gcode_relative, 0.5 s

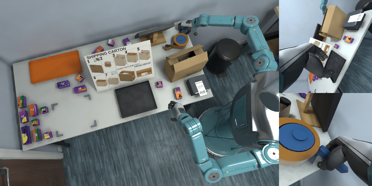R 511 -624 816, 0 0 -100, 89 -45 0, 41, tips 15 18 124, 21 75 125, 4 75 126. L 581 81 1073, 37 6 -93, -16 99 0, 48, tips 16 -15 124, 21 -78 126, 4 -78 125. Base. Camera 719 339 2226, 5 -29 -96, -99 -12 -1

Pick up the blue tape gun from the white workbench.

T1 G91 G1 X0.0 Y0.0 Z0.0 A0.0 B0.0 C0.0 S22.7
T1 M100 (thumb) 0.1 5.2 0.0
T1 M100 (index) 0.0 -7.8 0.0
T1 M100 (middle) 0.0 -9.2 0.0
T2 G91 G1 X0.0 Y0.0 Z0.0 A0.0 B0.0 C0.0 S48.3
